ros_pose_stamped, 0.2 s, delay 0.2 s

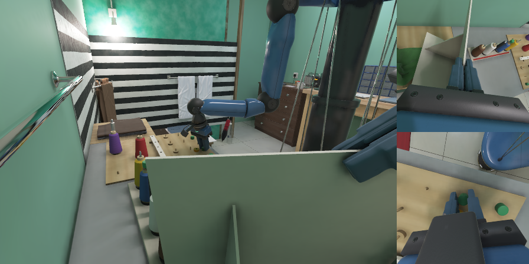R 250 -437 27, -30 -1 -96, 0 100 -1, 21. L 710 133 353, 41 -60 -69, -70 -69 18, 7. Base. Camera 937 132 443, -70 -62 -36, -67 74 2
right_pose: {position: {x: 0.2497, y: -0.4373, z: 0.0271}, orientation: {x: -0.001, y: -0.989, z: 0.003, w: 0.150}}
right_gripper: {position: 0.0213}
left_pose: {position: {x: 0.7104, y: 0.1329, z: 0.3533}, orientation: {x: 0.860, y: -0.322, z: 0.324, w: 0.228}}
left_gripper: {position: 0.0070}
base: {forward: 0.0000, left: 0.0000, turn_left: 0.000}

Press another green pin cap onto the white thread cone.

right_pose: {position: {x: 0.2505, y: -0.4369, z: 0.0443}, orientation: {x: 0.002, y: -0.989, z: 0.003, w: 0.150}}
right_gripper: {position: 0.0001}
left_pose: {position: {x: 0.7099, y: 0.1330, z: 0.3542}, orientation: {x: 0.860, y: -0.322, z: 0.324, w: 0.228}}
left_gripper: {position: 0.0000}
